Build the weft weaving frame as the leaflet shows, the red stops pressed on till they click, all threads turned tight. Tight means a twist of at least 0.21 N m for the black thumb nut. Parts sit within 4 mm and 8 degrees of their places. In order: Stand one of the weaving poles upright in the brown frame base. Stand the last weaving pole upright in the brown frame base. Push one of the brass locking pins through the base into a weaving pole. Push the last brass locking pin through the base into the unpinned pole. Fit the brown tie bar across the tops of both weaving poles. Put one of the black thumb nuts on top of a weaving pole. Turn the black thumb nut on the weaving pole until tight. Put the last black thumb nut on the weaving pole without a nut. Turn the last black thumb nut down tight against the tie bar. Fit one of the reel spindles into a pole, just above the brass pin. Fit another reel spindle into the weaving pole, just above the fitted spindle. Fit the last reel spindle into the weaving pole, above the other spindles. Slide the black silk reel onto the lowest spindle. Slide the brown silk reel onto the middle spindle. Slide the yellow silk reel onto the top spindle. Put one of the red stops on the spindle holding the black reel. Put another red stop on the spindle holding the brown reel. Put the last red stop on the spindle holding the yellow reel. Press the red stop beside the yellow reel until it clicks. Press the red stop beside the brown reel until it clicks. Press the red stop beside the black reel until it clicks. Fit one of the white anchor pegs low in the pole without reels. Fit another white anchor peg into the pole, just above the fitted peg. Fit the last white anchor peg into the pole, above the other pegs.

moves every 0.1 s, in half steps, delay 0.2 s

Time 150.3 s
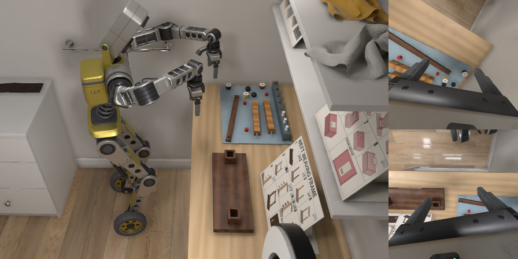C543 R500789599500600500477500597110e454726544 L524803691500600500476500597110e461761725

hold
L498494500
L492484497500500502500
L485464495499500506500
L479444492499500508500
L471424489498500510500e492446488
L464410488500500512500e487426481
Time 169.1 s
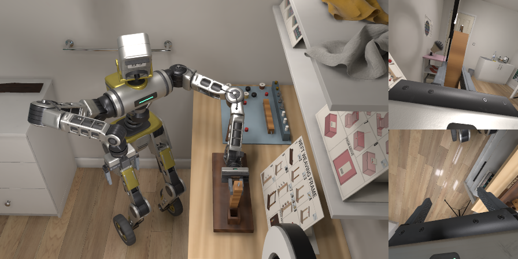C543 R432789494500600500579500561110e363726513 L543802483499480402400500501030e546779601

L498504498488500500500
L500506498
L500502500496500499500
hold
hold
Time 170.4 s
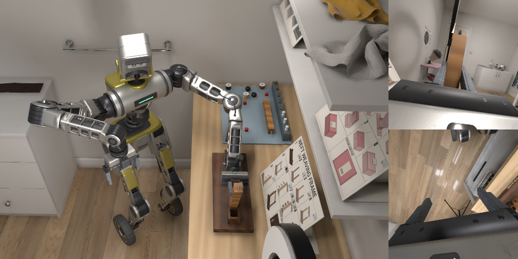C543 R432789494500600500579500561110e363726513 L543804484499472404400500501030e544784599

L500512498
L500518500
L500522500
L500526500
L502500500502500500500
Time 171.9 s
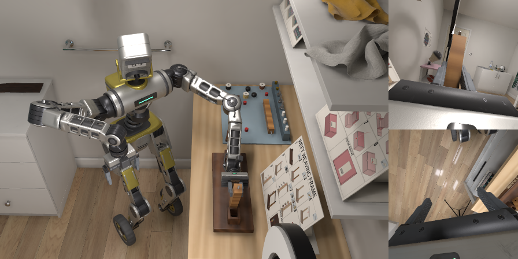C543 R432789494500600500579500561110e363726513 L543804484499467405400500501030e543786598

L500502500477498502500
L498502500476500500500
L500502500475500502500
L498502502475500502500
L498502502476500500500
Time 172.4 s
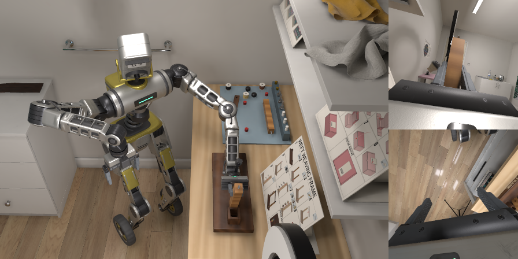C543 R432789494500600500579500561110e363726513 L543804484500451413400500500029e538793593

L498500500476500500500
L498496500475500502500
L498494498477500502500
L496494497478500500500
L497492495
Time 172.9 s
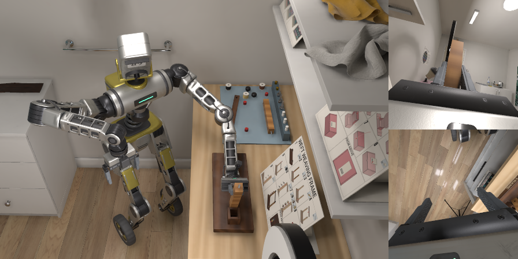C543 R432789494500600500579500561110e363726513 L543803485500444417400500500030e535796591

hold
hold
hold
hold
hold
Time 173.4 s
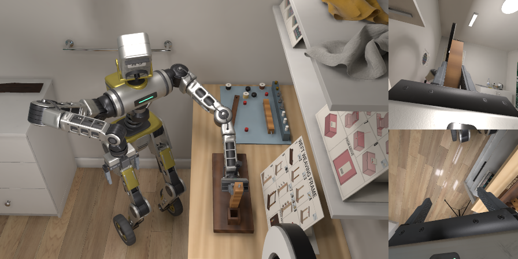C543 R432789494500600500579500561110e363726513 L543803485500442419400500500030e533797590

hold
L495496495482502501500
L495498495478502500500
L495500493471500501500
L495502493469500501500
L491504503475502502500e380550441
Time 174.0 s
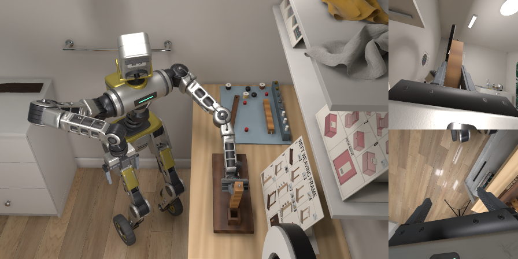C543 R432789494500600499579500561110e363726513 L543802485500438422400500500030e528799586

Le411538462
L483506517482500499500
hold
hold
L482504521e516506513
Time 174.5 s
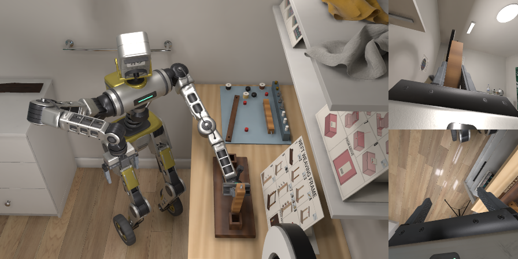C543 R431788495500600499579500561110e363726513 L545802482501435424400499500030e515804578

L481500525484502499500e548494529
L485492530488502500500e553486534
L489484529494502501500e547482533
L495474528502500500500e560468541
L499472530508500499500
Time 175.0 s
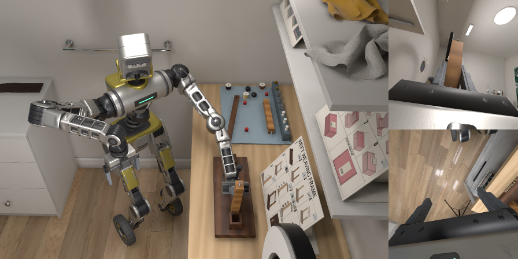C543 R432789494500600500579500561110e363727513 L543801486500431427400500500030e528800586

L492480533514500498500
L483486538518502499500
L472496546525502498500
L462506552529500499500
L458512556533500500500
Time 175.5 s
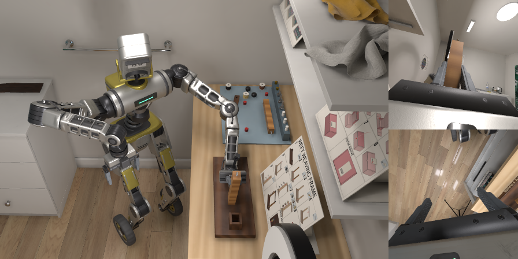C543 R432789494500600500579500561110e363726513 L540796495500441419400499500030e545790603

L454516557535502498500e532464571
L454520557535502498500e524466561
L454526557535502498500
L456532555535502498500
L458540552535502500500
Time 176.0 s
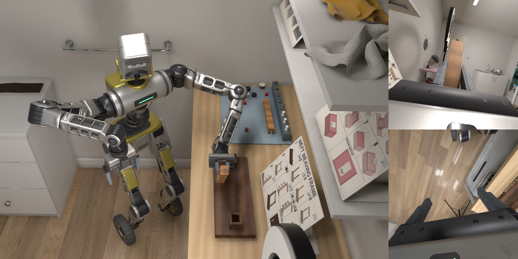C543 R432789494500600500579500561110e363727513 L528801511500470404400500500030e553781623

L463552546535502500500
L466560543535500498500e505482519
L468562543535500498500e503482509
L468562543535500498500
L468564543536502500500
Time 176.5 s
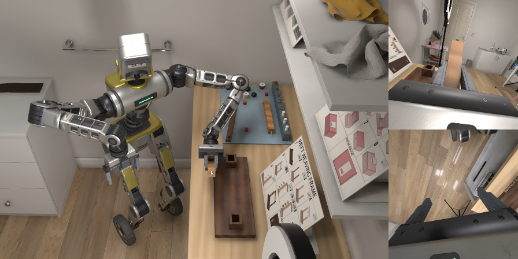C543 R432789494500600500579500561110e363726513 L518813523499500400400500501030e554778630

L468562543536502500500e498500502
L468562543535500498500e500508502
L470564543535500498500e499510496
L473564538529500499500e497520493
L479560529522500500500e495530495
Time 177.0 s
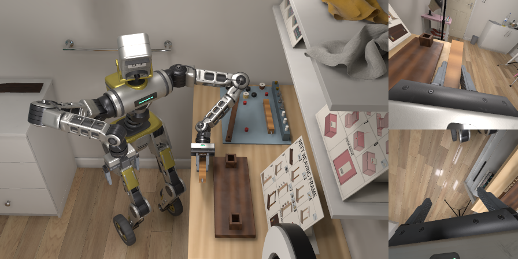C543 R432789494500600500579500561110e363726513 L508832536499537407400500502030e554777631

L487554518514500500500
L494544509508500501500
L497532506504500501500
L500518502
L500508500
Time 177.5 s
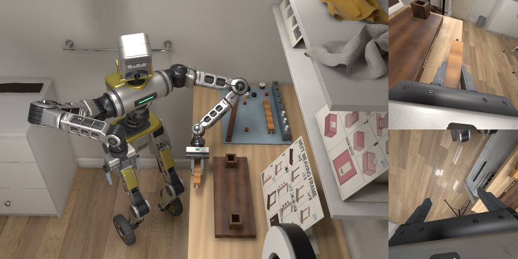C543 R432789494500600500579500561110e363726513 L504846542499550414400500502030e553784630

hold
hold
hold
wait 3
L504504501502500500500
L506508499504500499500
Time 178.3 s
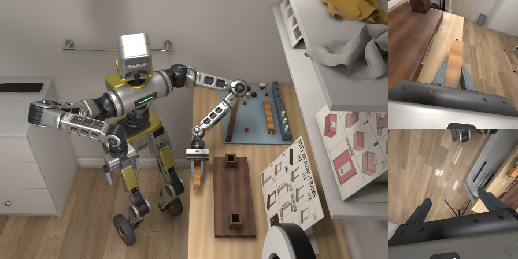C543 R432789494500600500579500561110e363726513 L504848542498551414400500502030e553785630

L508514499508500499500
L510518500510500500500
L510516500508500499500
L508510499504500499500
L504504499
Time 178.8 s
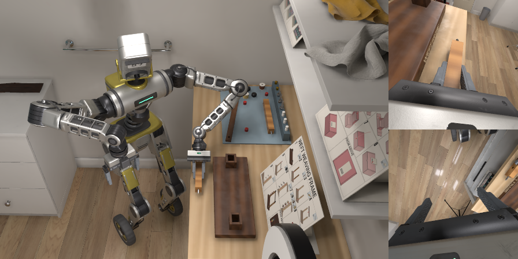C543 R432789494500600500579500561110e363726513 L506852542499557418400500501030e553783628

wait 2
L500500500
L500504500
L500508500
L500508500
L500496500496500499500
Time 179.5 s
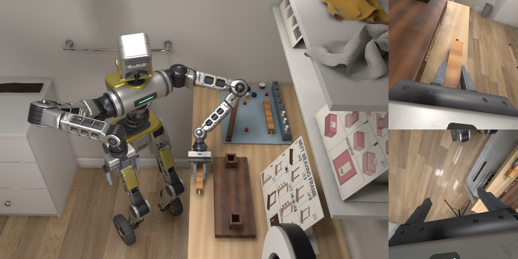C543 R432789494500600500579500561110e363726513 L506853542499559419400500501030e553782626

hold
hold
hold
hold
hold
L500500498
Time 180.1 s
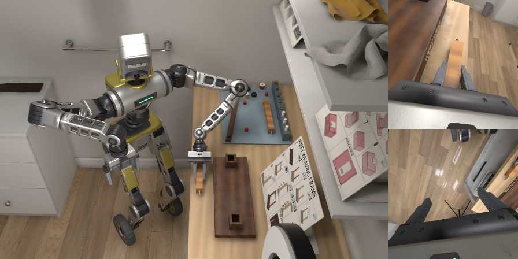C543 R432789494500600500579500561110e363726513 L506853542499559419400500501030e553782627

L500504498
L500508498496502499500
L500510500
L500498500498500500500
L500498500496500499500
hold
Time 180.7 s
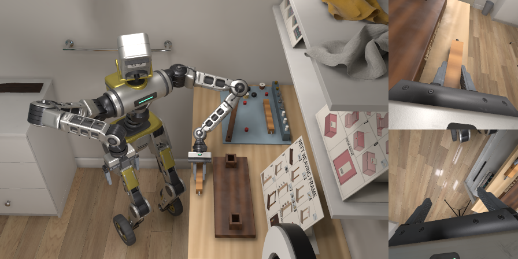C543 R432789494500600500579500561110e363726513 L506854542499560420400500501030e553782626

hold
hold
hold
L500500500500500500500
hold
L500498500
hold
L500500500500500500522
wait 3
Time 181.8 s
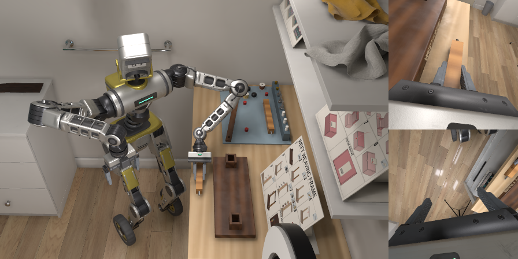C543 R432789494500600500579500561110e363726513 L506854542499560420400500501042e553782626

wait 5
L502500502508500499500e501490494
L501500506518500499500e500482488
L498502510527500499500
L500502512533500500500e500456467
L501504516537500498500e499460471
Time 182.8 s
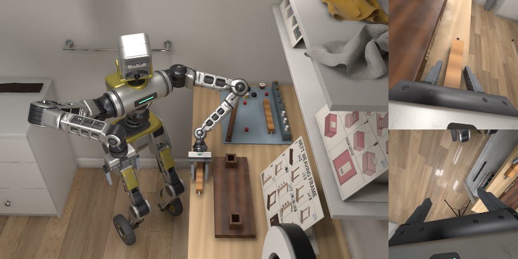C543 R432789494500600500579500561110e363726513 L506854543499567426400500501052e554778623

L500504520537500498500e498470477
L500504520536498500500e495470471
L500504520536498500500e493474468
Re500498502 L500506522539500499500e491474468
L500506524538500501500
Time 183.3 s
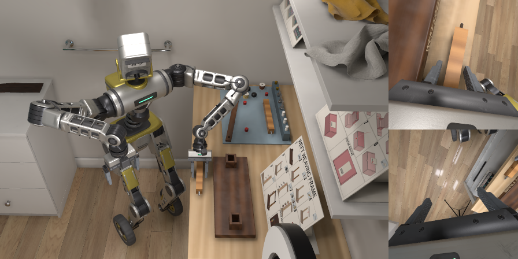C543 R432789494500600500579500561110e363726513 L507855548500588452400500501052e552769616

L499506526536500500500
L502506525537500498500
L500506522535500498500
L500504520529500499500
L500502514520498500500
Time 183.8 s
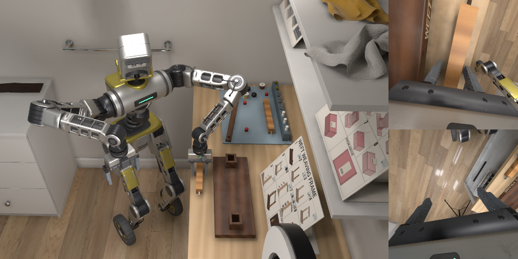C543 R432789494500600500579500561110e363726513 L507856555500599486400500501052e549763605

L501502508512498500500
L499502504506500501500
hold
hold
hold
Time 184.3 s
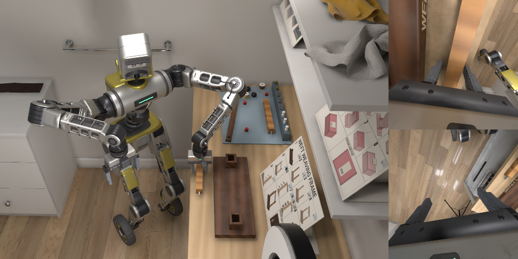C543 R432789494500600500579500561110e363726513 L507857557500600500400500501052e547763603

hold
L500500500500500500460
L500500500500500500460
L500500500500500500466
hold
hold
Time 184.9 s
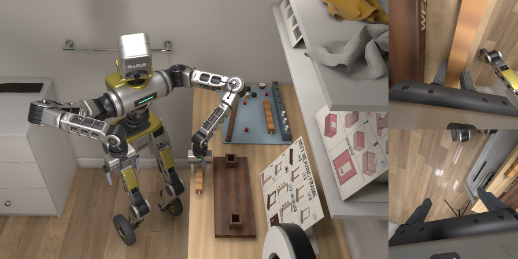C543 R432789494500600500579500561110e363726513 L507857557500600499400500501030e547763603

hold
L500492500
L502482500
L500464500
L500448500
L501436496498500500500
L504432489496500499500
L508438475488500500500e500466520
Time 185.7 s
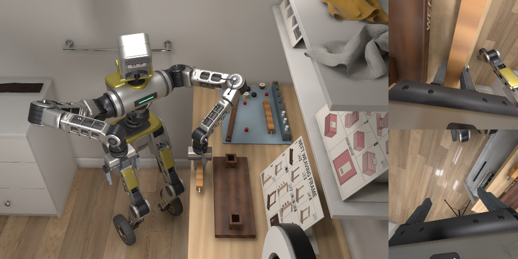C543 R432789494500600500579500561110e363726513 L507848557500600499400500501030e548757606

L515448462480500500500e504474525
L521456449473500501500e507486528
L525462439467500502500e507494528
L527464436463500502500
L528462434464500500500
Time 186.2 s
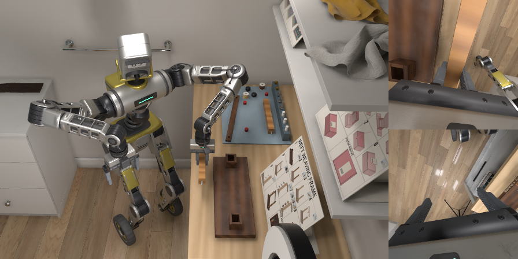C543 R432789494500600500579500561110e363726513 L510834549500599485400500501030e549751612

L528462432464500500500
L528460430463500502500
L531458428463500502500
L531456428464500500500
L531452426464500500500e500504498
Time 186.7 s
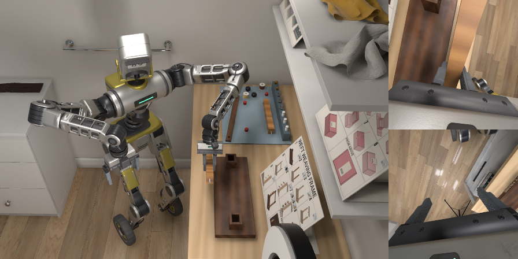C543 R432789494500600500579500561110e363726513 L519822529499586449400499501030e551754618

L533450425464500500500e499508492
L533450425464500500500
L533450427464502500500
L530452430464502500500
L530454434463500502500
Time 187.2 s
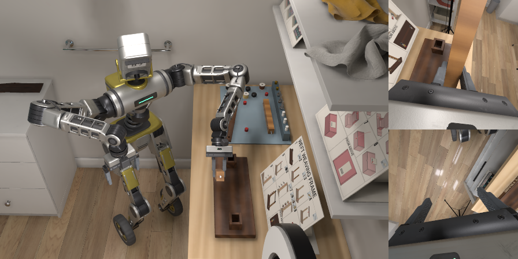C543 R432789494500600500579500561110e363726513 L529809508499564423400501501030e552757616

L527458440463498502500
L526460444463498502500
L526460446463500502500
L526460446463500502500
L525462450463498502500
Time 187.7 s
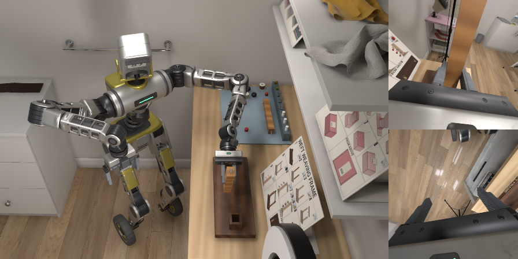C543 R432789494500600500579500561110e363726513 L536799492499537407400501501030e552767613

L522468453465498502500
L519482461473498503500
L515494472479498502500
L509502485488500500500
L503506494494500501500
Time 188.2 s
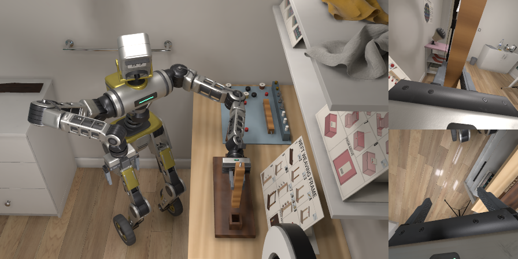C543 R432789494500600500579500561110e363726513 L543790478500504400400500500030e546789605

L500502498
hold
hold
hold
hold
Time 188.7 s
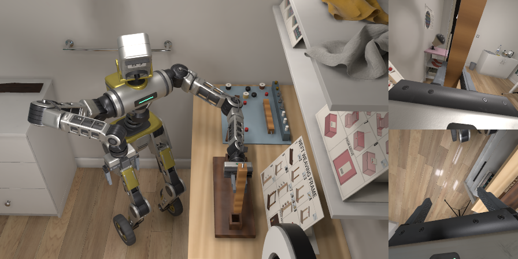C543 R432789494500600500579500561110e363726513 L544791477500500400400499500030e544792604

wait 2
L500504500
L498510500
L498522500
L498532500
L500540500
L500542500
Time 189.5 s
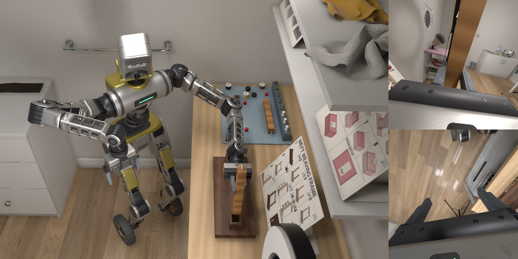C543 R432789494500600500579500561110e363726513 L544794477500500400400499500030e543796604

L498538500500500498500
L498528500
L500516500
L500508500
hold
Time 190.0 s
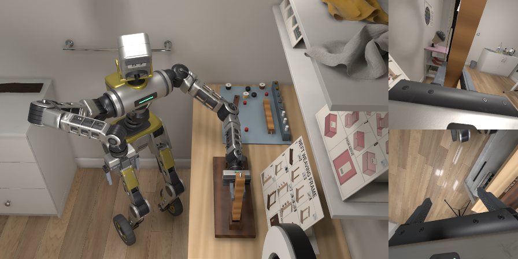C543 R432789494500600500579500561110e363726513 L544804477500500400400500500030e540802604

hold
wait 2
L500500502
L500502502
L500506502
L500506500
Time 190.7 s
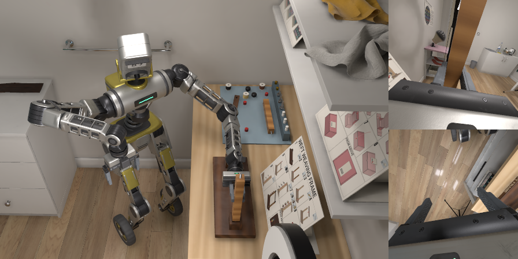C543 R432789494500600500579500561110e363726513 L544805477500500400400500500030e540803604

L500506500
L500506500
L500508500
L500510500
L500510500
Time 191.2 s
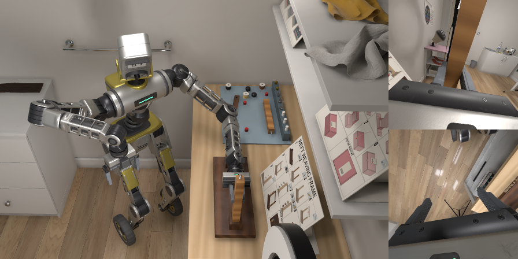C543 R432789494500600500579500561110e363726513 L544807477500500400400500500030e539804604

L500510500
L500510500
L500510500
L500510500
L500508502
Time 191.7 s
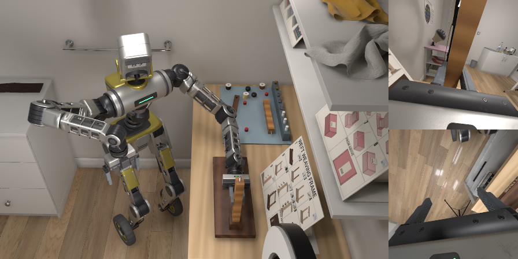C543 R432789494500600500579500561110e363726513 L544810477500500400400500500030e538806604

L498508502
L498510500
L500510500
L500510500
L500510500
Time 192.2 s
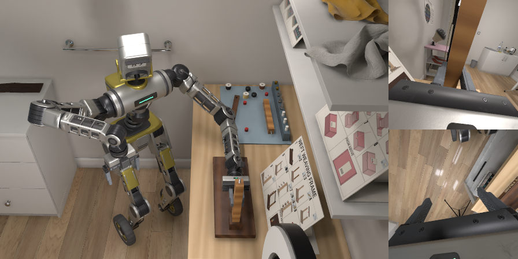C543 R432789494500600500579500561110e363726513 L543813477500500400400501500030e536807604

L500510500
L500510500
L500510500
L500510500
L500508500
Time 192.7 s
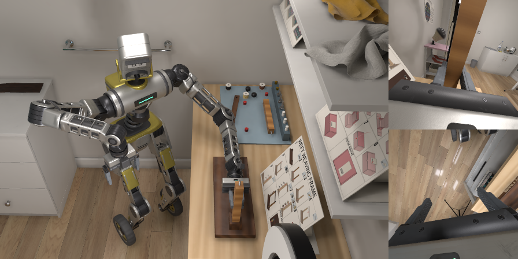C543 R432789494500600500579500561110e363726513 L544816477500500400400500500030e535809603

hold
hold
L500500500500500500500
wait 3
L500502498500500500516
hold
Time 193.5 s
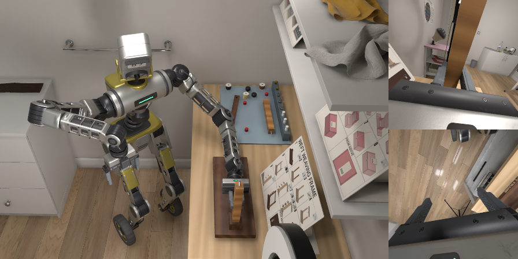C543 R432789494500600500579500561110e363726513 L544817477500500400400500500030e535810603

L500500500
hold
hold
L499504506
L500506512
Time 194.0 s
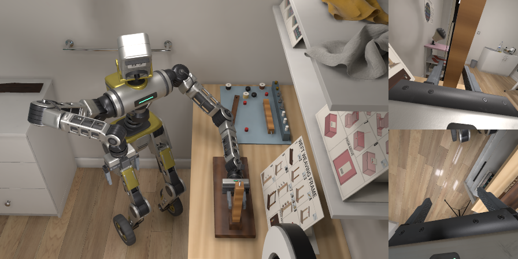C543 R432789494500600500579500561110e363726513 L544817477500500400400500500046e535810603

L499504526
L501502539
L501500551
L501500561502500500500
L500498569502500498500
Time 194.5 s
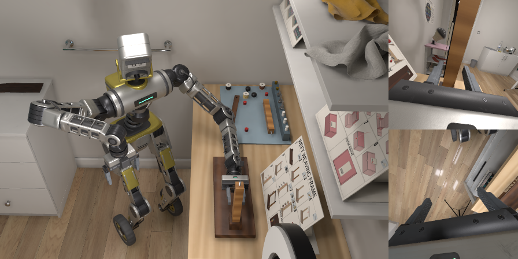C543 R432789494500600500579500561110e363726513 L544818486500500400400500500046e537812612

L499496577503502496500
L499496585505504495500
L498494593507504493500
L497494599510504492500
L496494603510506490500
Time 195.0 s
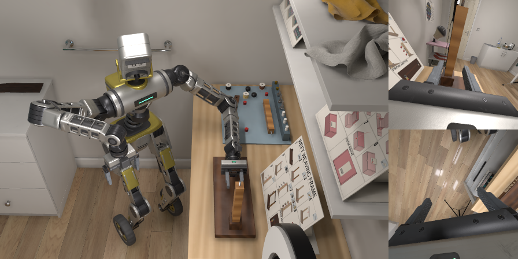C543 R432789494500600500579500561110e363726513 L543817505499504400400503502046e542811630

L498494603512506490500
L500494604512504490500
L502494604514504490500
L506496605518506489500
L510496603520504489500
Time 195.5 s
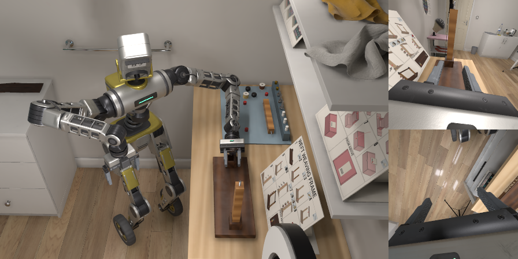C543 R432789494500600500579500561110e363726513 L542815534496515401401512506046e546797657

L514500604522504490500
L512498606524504490500
L512496608524502490500
L512492608527500495500e449366536
L508490607531500499500e440356520
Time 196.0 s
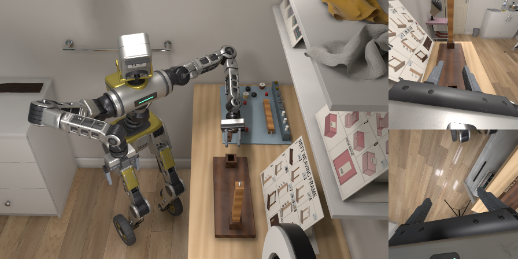C543 R432789494500600500579500561110e363726513 L544814563495536407403520513046e541768678

L502484604532500504500e431360502
L498480605533496508500e421368488
L497482597531496509500e427386475
L500484583527496509500e438412469
L502488559519498505500e456442474
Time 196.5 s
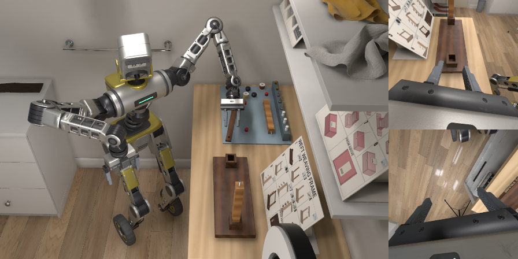C543 R432789494500600500579500561110e363726513 L544810594495563423402512516046e519725681

L502492537511498504500e473466481
L501496518
L501498506502500500500
hold
hold
